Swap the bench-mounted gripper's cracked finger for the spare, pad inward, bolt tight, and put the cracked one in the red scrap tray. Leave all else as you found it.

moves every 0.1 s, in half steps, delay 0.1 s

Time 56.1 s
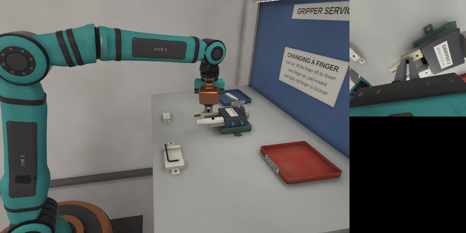C528 R529591427500600500600500504009

R498500502500350498500
R497500501501350498500
R497500501501350498500
R496500501501350501500
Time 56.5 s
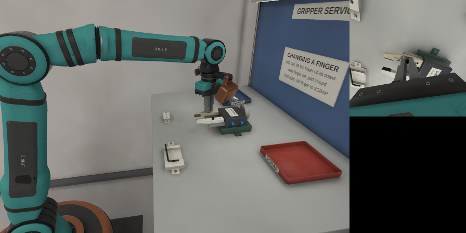C528 R529591427500600499565500576009

R496500501501350502500
R496500500500350500500
R496500499500350500500
R496500500500350500500
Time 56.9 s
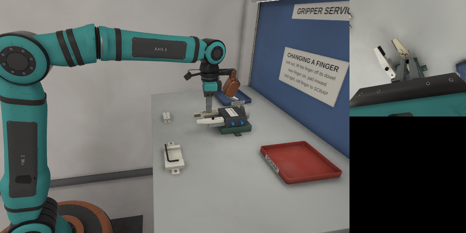C528 R529591427500600500487500599009

R496500499500348502500
R496500500499348502500
R496500499500350500500
R496500498500350500500
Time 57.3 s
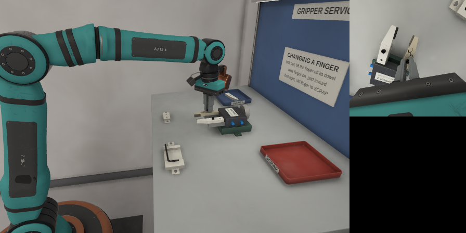C528 R529591427501600500417501556009

R496500497501350502500
R498500499499350502500
R496500498498350502500
R496500497498350500500
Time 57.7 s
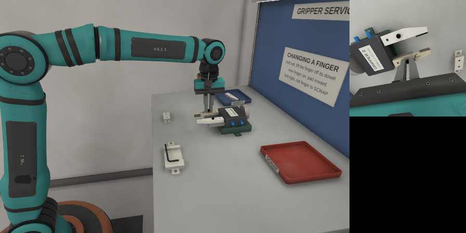C528 R529591427500600500403500477009

R496500499500350500500
R498500499500350500500
R499500499499350501500
R499500498498358501500
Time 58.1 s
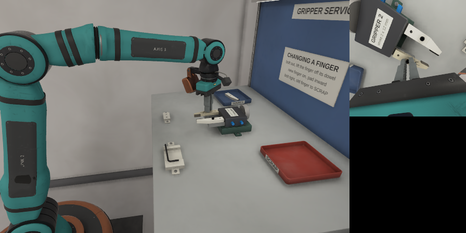C528 R529590427500600501452501412009

R497500499498396501500
R498500498500440500500
hold
hold
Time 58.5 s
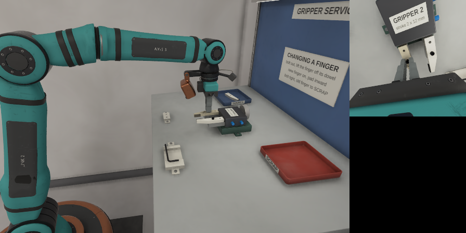C528 R529590427500600500505500400009

hold
hold
R498500500500516498510
R498500500500536500506
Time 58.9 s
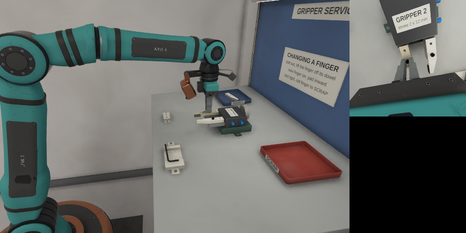C528 R529590427500600500506500400009

R498500500500572500500
R498500500500604500500
R498500500500626500500
R498500500500636500500
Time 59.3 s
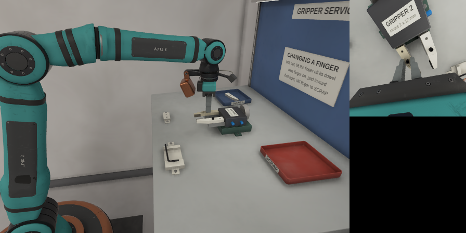C528 R529590427500600500467500406015

R498500501500638500500
R499500498500640500500
R499500499500640500500
R498500499500640500500
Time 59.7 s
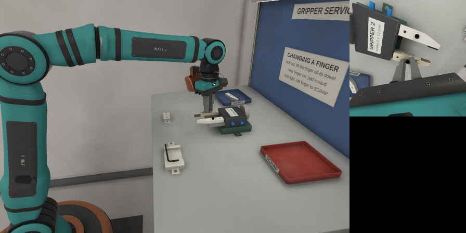C528 R529590427500600500411500455015

R498502499500640500500
R498502500500640500500
R498500500500640498500
R498500500500640498500
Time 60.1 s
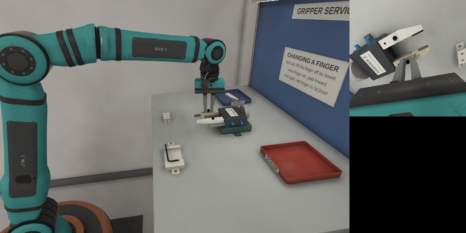C528 R529590427499600500405499531015

R497500499499640498500
R497500499500640500500
R497500500500640500500
R497500501500640500500
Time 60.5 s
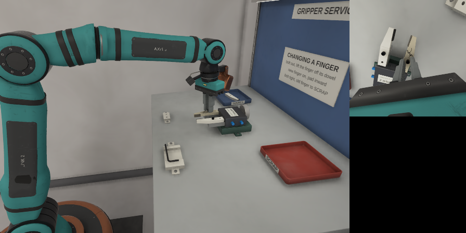C528 R529590427500600500454500589015

R497500501500640500500
R498500500500640500500
R498500500500640500500
R498500500500640500500
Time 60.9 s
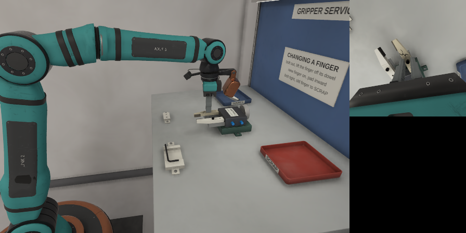C528 R529590427500600500529500596015

R498502501500640500500
R497502499499640498500
R499502499499640499500
R498500499500632500500
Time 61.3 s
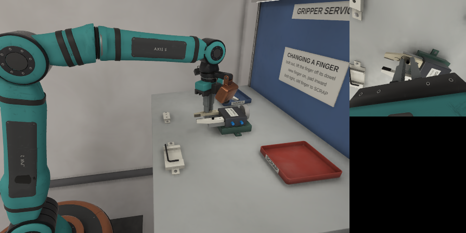C528 R529590427500600500588500547015

R498500499500596500500
R498500500500554502500
hold
hold
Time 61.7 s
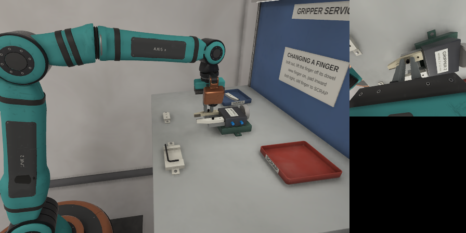C528 R529590427500600500600500498015

hold
hold
R498500500500484498485
R498500500500466498500
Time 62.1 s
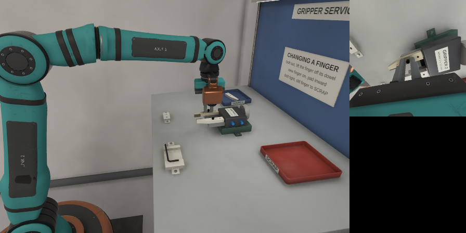C528 R529590427500600500600500498015

R498500500500430498500
R498500500500398500500
R498500502500374500500
R496500501500364500500
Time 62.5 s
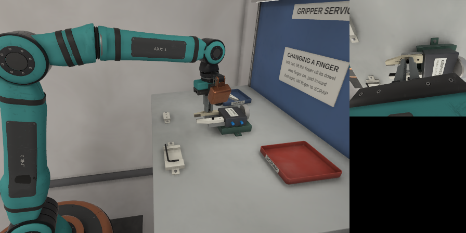C528 R529590427500600500590500544009

R496500500500360500500
R497500500500360500500
R497502500500360500500
R496502500500360500500
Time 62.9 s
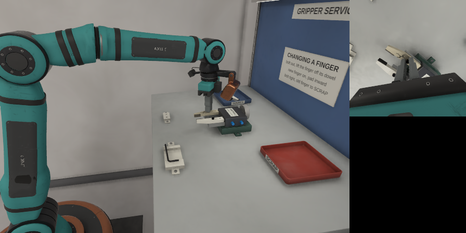C528 R529590427500600500533500594009

R496502499500360500500
R496502501500360500500
R496502500500360500500
R496502499500360500500
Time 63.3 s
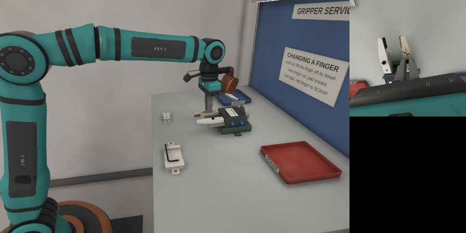C528 R529590427501600500457500590009

R496502500500360500500
R496502499499360502500
R497502500499360501500
R497502499498360501500
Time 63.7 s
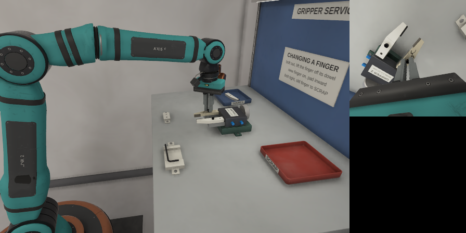C528 R529590427501600500406501534009

R496502499500360500500
R496502499500360500500
R496502500500360500500
R496502499498360501500
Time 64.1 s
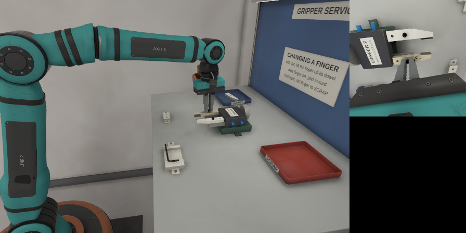C528 R529590427501600501409501458009

R496500498497360501500
R497498500499360502500
R497494500500362500500
R497494499500368500500
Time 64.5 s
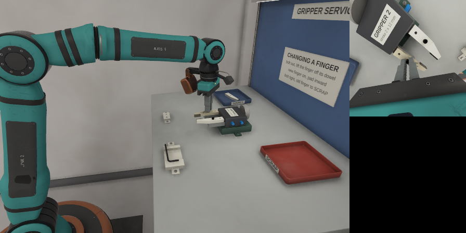C528 R529590427500600500464500407009

R497494499500404500500
hold
R498500500498480500500
hold
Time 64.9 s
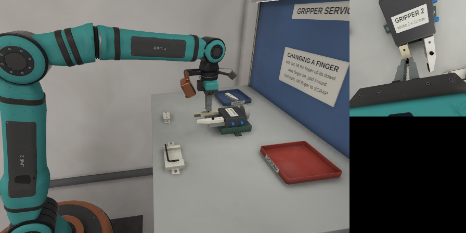C528 R529589427500600500505500400009

hold
R498500500
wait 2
R498488500
R496476500
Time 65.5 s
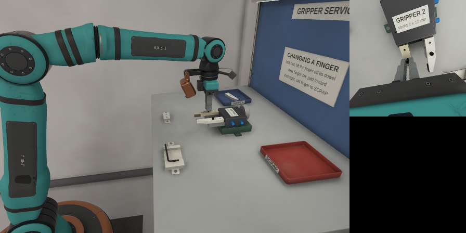C528 R529589427500600500506500400009

R490464503500506500500
R478462507500516500500
R459468516500534500500
R439478522502554500500
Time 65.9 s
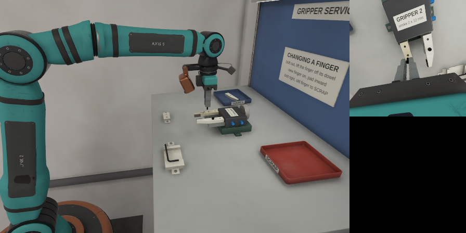C528 R526583428500600500498500400009

R416492529502574500500
R399502536502588500500
R386514541500598500500
R381522542500602500500
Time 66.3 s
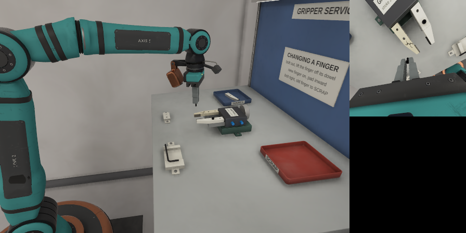C528 R512583433500600500455500411009

R381532544500604500500
R382538541501602502500
R393544537501594501500
R407550533502580501500
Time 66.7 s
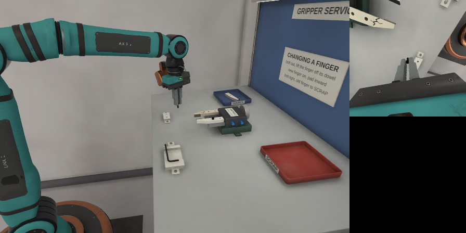C528 R494588440500600499414500448009

R432552524502558501500
R456548515503538499500
R478540507
R491532501
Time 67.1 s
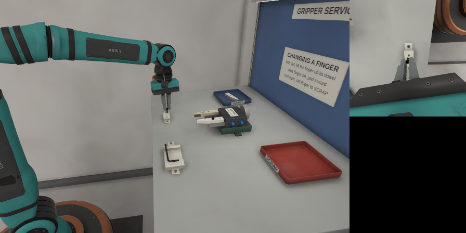C528 R485596444500600500404500473009

R496520499500502500500
hold
hold
hold
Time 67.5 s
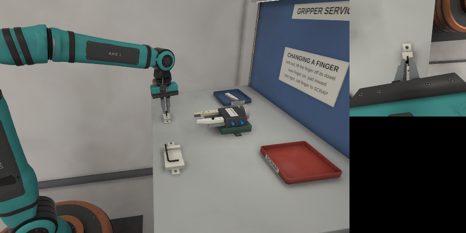C528 R484598444500600500403500474009

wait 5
R501502498
hold
hold
R499508498
R499516498500502500500
R499524498
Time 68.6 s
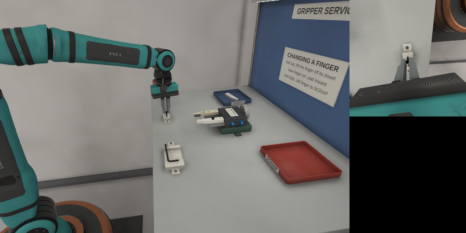C528 R485599443500600500403500474009

R501524498
R501518498
hold
R498504499
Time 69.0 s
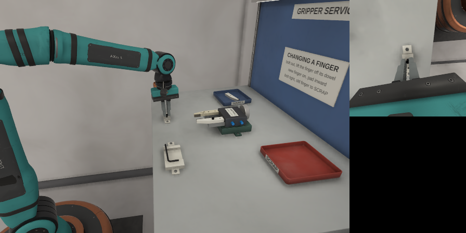C528 R485602443500600500403500475009

hold
hold
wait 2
R499502498500500500527
hold
